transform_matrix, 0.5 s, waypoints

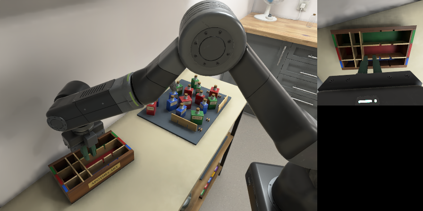R 704 -26 92, 0 0 -100, -56 -83 0, 13. Base. Camera 432 375 638, 10 -79 -61, -99 -16 4
matrix: 0.830 -0.558 -0.001 0.704 -0.558 -0.830 0.000 -0.026 -0.001 0.000 -1.000 0.092; gripper: 0.013
base: 0.000 0.000 0.000

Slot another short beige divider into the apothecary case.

matrix: 0.989 -0.147 0.003 0.567 -0.147 -0.989 0.000 -0.162 0.003 -0.001 -1.000 0.119; gripper: 0.016
